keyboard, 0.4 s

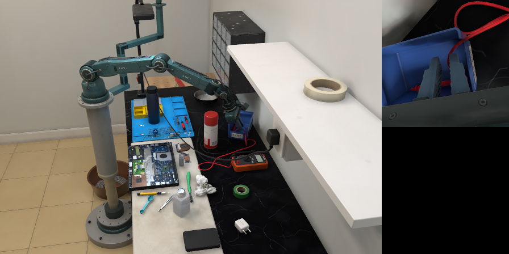R 236 932 1507, 43 90 9, -30 24 -92, 13. Camera 994, -1 53 85, 100 1 0

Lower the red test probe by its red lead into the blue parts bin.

> a3 r28 s1
